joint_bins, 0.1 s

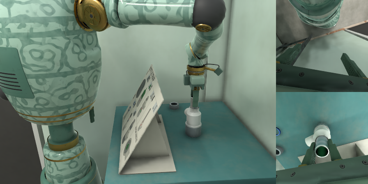R joints 15 91 -44 114 -123 71 70, 292 -465 147, 0 0 -100, -89 -46 0, 32. L joints -18 -1 -31 111 28 -115 67, 203 77 -3, 0 -1 -100, 0 100 -1, 110. Torso joints 453. Base. Camera -561 -718 537, 80 48 -36, 50 -86 -4

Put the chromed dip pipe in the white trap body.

128 128 128 128 128 128 128 0 128 128 128 128 128 128 128 255 128 128 128 128
